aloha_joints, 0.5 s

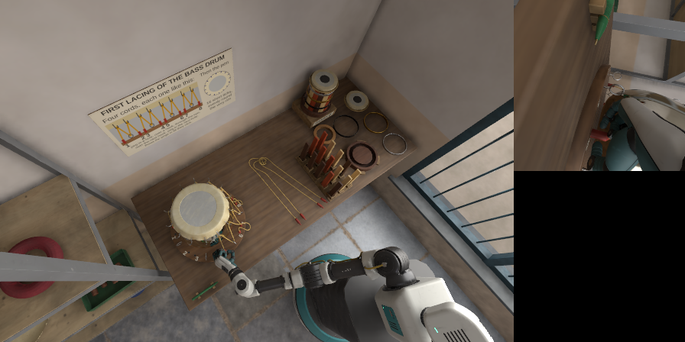R joints 47 3 36 -72 -61 27, 634 -422 35, -25 -84 -48, 95 -32 7, 12, tips 17 27 106, 17 66 107, 6 43 71, -10 40 62, -21 40 55. Torso joints 248. Base. Camera 560 -251 1405, -12 -36 -92, -97 25 3
[0.823, 0.053, 0.626, -1.259, -1.070, 0.467, 0.13, 0.017, 0.027, 0.106, 0.017, 0.066, 0.107, 0.006, 0.043, 0.071, -0.010, 0.040, 0.062, -0.021, 0.040, 0.055, 0.248, 0.000, 0.000, 0.000]

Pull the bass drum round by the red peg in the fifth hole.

[0.830, 0.052, 0.584, -1.272, -1.063, 0.490, 0.12, 0.017, 0.028, 0.106, 0.018, 0.066, 0.107, 0.006, 0.043, 0.074, -0.010, 0.040, 0.065, -0.021, 0.039, 0.060, 0.248, 0.000, 0.000, 0.000]
